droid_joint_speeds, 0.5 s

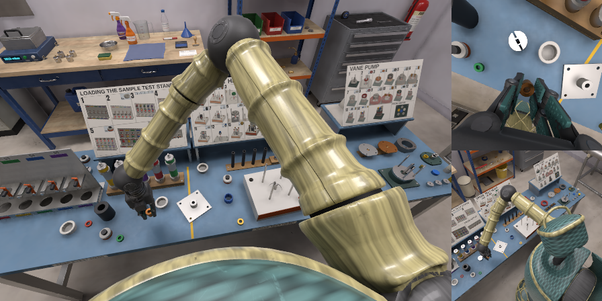R joints 105 -3 46 105 -84 -43 96, 569 163 121, 1 0 -100, 5 -100 0, 23. Torso joints 839. Head -16 48. Camera 126 -22 885, 64 -19 -74, -28 -96 0

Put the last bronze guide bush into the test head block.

[0.14, 0.35, -0.17, 0.26, -0.10, 0.10, -0.02, 0.87, 0.000, 0.00, 0.00]
